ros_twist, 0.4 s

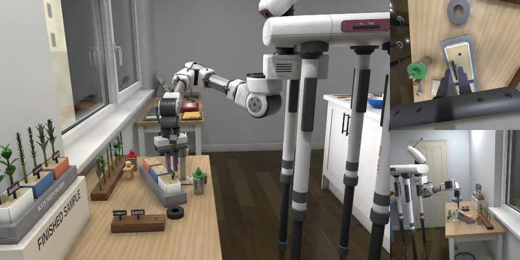R 568 160 117, 0 0 -100, 85 53 0, 14. Base. Camera 320 1207 539, 15 -96 -25, -99 -15 -3

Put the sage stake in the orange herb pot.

twist: {linear: {x: 0.020, y: 0.059, z: 0.050}, angular: {x: 0.00, y: 0.00, z: 0.33}}
gripper: {position: 0.024}
cmd_vel: {linear: {x: 0.000, y: 0.000}, angular: {z: 0.000}}
